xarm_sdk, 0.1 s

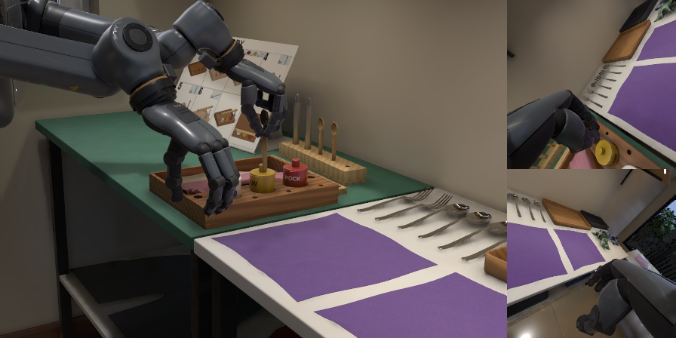R 412 -489 956, 0 -1 -100, 76 -65 0, 55, tips 16 11 124, 27 82 125, 6 83 125, -16 83 121. L 576 -177 972, 7 9 -99, -99 11 -6, 0, tips 17 -38 123, 24 -51 124, 6 -54 124, -14 -43 57. Base. Camera 294 -1378 1264, 20 94 -29, 98 -21 2
right.set_servo_cartesian([411.8, -489.3, 956.1, 179.7, 0.2, 49.4])
right.set_gripper_position(489)
right.move_thumb(16.4, 10.8, 123.6)
right.move_index(26.8, 82.5, 124.6)
right.move_middle(5.6, 82.6, 124.7)
right.move_ring(-15.8, 82.6, 121.4)
left.set_servo_cartesian([575.5, -176.7, 971.6, -176.4, 5.5, -95.8])
left.set_gripper_position(0)
left.move_thumb(17.1, -38.0, 122.9)
left.move_index(23.9, -51.2, 123.6)
left.move_middle(5.6, -53.9, 124.1)
left.move_ring(-13.5, -42.6, 57.0)
base.move(0.0, 0.0, 0.0)

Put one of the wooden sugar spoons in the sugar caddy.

right.set_servo_cartesian([412.0, -489.1, 956.1, 179.7, 0.2, 49.4])
right.set_gripper_position(494)
right.move_thumb(16.3, 10.9, 123.6)
right.move_index(26.4, 82.7, 124.5)
right.move_middle(5.6, 82.8, 124.8)
right.move_ring(-15.3, 82.8, 121.4)
left.set_servo_cartesian([560.5, -182.5, 949.5, -176.6, 5.5, -95.8])
left.set_gripper_position(3)
left.move_thumb(17.1, -50.8, 118.5)
left.move_index(24.0, -47.0, 121.9)
left.move_middle(5.6, -45.9, 120.1)
left.move_ring(-13.3, -41.8, 57.6)
